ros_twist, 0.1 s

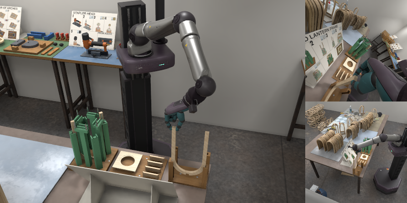R 626 -22 308, 0 0 -100, -56 -83 0, 3, tips 15 33 124, 16 58 125, 7 44 68, -10 40 60, -21 39 54. Base. Camera 1538 -387 1086, -80 24 -55, 30 95 -2

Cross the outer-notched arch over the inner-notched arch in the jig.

twist: {linear: {x: -0.015, y: -0.015, z: 0.270}, angular: {x: 0.00, y: 0.00, z: 0.00}}
gripper: {position: 0.000}
thumb: {thumb_x: 0.000, thumb_y: 0.000, thumb_z: 0.000}
index: {index_x: 0.000, index_y: 0.000, index_z: 0.000}
middle: {middle_x: 0.000, middle_y: 0.001, middle_z: -0.015}
ring: {ring_x: 0.000, ring_y: 0.000, ring_z: 0.000}
little: {little_x: 0.000, little_y: 0.000, little_z: 0.000}
cmd_vel: {linear: {x: 0.000, y: 0.000}, angular: {z: 0.00}}
